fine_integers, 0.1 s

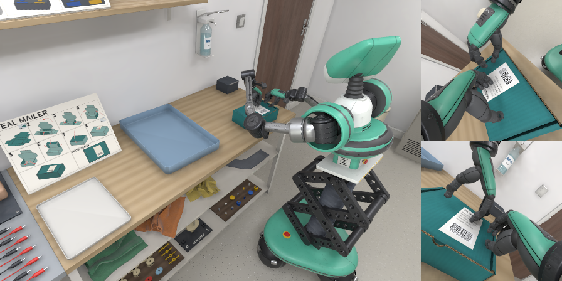R 540 -82 875, 44 2 -90, 90 6 44, 15, tips 15 33 124, 21 63 125, 4 63 125, -13 64 121, -27 65 109. L 572 23 879, 0 16 -99, -3 99 16, 72, tips 15 -3 124, 21 -90 125, 2 -90 126, -13 -91 121, -28 -92 108. Base. Camera -244 1136 1643, 57 -55 -61, -66 -75 5
54047,-8223,87533,19095,20306,4597,1548,1473,3265,12378,2142,6315,12547,389,6312,12545,-1278,6360,12143,-2699,6540,10935,57206,2259,87878,-425,31287,2545,7196,1471,-344,12410,2101,-9031,12549,206,-9048,12568,-1261,-9087,12145,-2751,-9211,10819,0,0,0

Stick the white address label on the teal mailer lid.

54186,-8219,87183,19104,20300,4562,1994,1573,2787,12476,2140,6312,12549,390,6328,12552,-1276,6318,12165,-2706,6548,10935,55302,2407,87444,-398,31386,2823,7437,1478,-332,12409,2100,-9052,12547,375,-9522,12569,-1257,-9076,12143,-2758,-9207,10802,-6,2,-1
